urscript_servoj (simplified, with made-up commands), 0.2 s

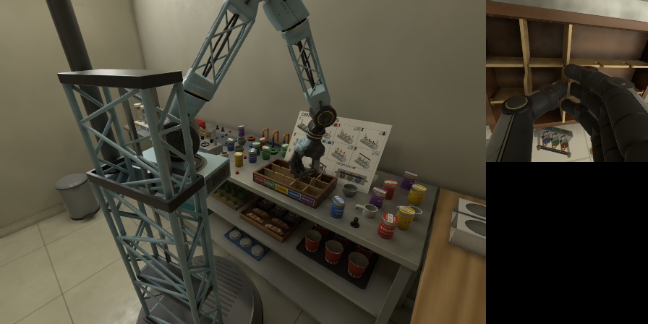R joints 51 28 3 126 16 34 -140, 415 -331 875, 6 21 -98, 21 95 21, 0, tips 0 -11 175, 30 5 176, 0 11 179, -30 2 175. Torso joints 478. Base. Camera -435 -510 1367, 78 43 -46, 47 -88 -3
servoj([0.8943, 0.4877, 0.0484, 2.1928, 0.2804, 0.5994, -2.4410])
rq_move(255)
set_thumb([0.000, -0.011, 0.175])
set_index([0.030, 0.005, 0.176])
set_middle([0.000, 0.011, 0.179])
set_ring([-0.030, 0.002, 0.175])
set_torso([0.478])
set_base([0.000, 0.000, 0.0000])

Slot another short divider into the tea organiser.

servoj([0.8960, 0.5003, 0.0483, 2.1961, 0.2928, 0.5838, -2.4554])
set_thumb([0.000, -0.005, 0.173])
set_index([0.030, 0.004, 0.176])
set_middle([0.000, -0.003, 0.173])
set_ring([-0.030, 0.002, 0.176])
set_torso([0.479])
set_base([0.000, 0.000, 0.0002])
